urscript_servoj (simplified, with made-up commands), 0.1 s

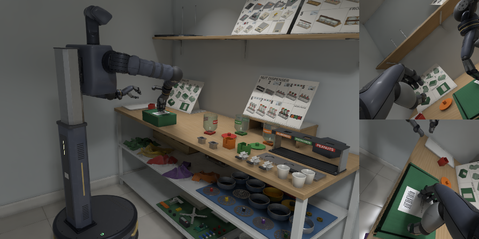R joints 78 23 -101 77 92 -44 -17, 565 -25 882, -6 -12 -99, 36 92 -14, 72, tips 15 4 124, 21 89 125, 4 93 127, -12 90 122, -28 92 108. L joints 9 54 -49 118 -68 -41 107, 527 190 972, 83 -16 -53, -51 17 -84, 18, tips 15 -30 124, 21 -63 125, 4 -63 125, -13 -64 121, -28 -66 109. Torso joints 754. Base. Camera -819 -1461 1354, 72 65 -26, 68 -74 2
right: servoj([1.3596, 0.4049, -1.7598, 1.3484, 1.6021, -0.7761, -0.3013])
right: rq_move(65)
right: set_thumb([0.015, 0.004, 0.124])
right: set_index([0.021, 0.089, 0.125])
right: set_middle([0.004, 0.093, 0.127])
right: set_ring([-0.012, 0.090, 0.122])
right: set_little([-0.028, 0.092, 0.108])
left: servoj([0.1580, 0.9444, -0.8489, 2.0657, -1.1822, -0.7070, 1.8604])
left: rq_move(207)
left: set_thumb([0.015, -0.030, 0.124])
left: set_index([0.021, -0.063, 0.125])
left: set_middle([0.004, -0.063, 0.125])
left: set_ring([-0.013, -0.064, 0.121])
left: set_little([-0.028, -0.066, 0.109])
set_torso([0.754])
set_base([0.000, 0.000, 0.0000])

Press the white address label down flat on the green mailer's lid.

right: servoj([1.3549, 0.3752, -1.7774, 1.3418, 1.5460, -0.7539, -0.2551])
right: rq_move(69)
right: set_index([0.021, 0.090, 0.125])
right: set_middle([0.004, 0.090, 0.126])
right: set_ring([-0.012, 0.089, 0.122])
right: set_little([-0.028, 0.092, 0.109])
left: servoj([0.1602, 0.9413, -0.8505, 2.0651, -1.1791, -0.7071, 1.8547])
left: set_thumb([0.015, -0.031, 0.124])
left: set_ring([-0.012, -0.063, 0.121])
set_base([0.000, 0.000, -0.0001])
